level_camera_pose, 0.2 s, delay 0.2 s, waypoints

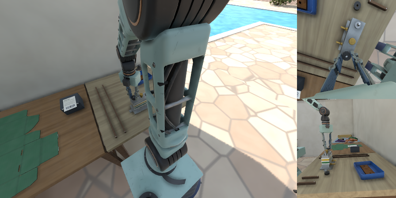R -96 480 417, 0 100 0, 92 0 -39, 32. Camera 625, 0 77 64, 100 0 0
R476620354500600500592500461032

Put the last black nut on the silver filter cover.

R476620354500600500592500460050
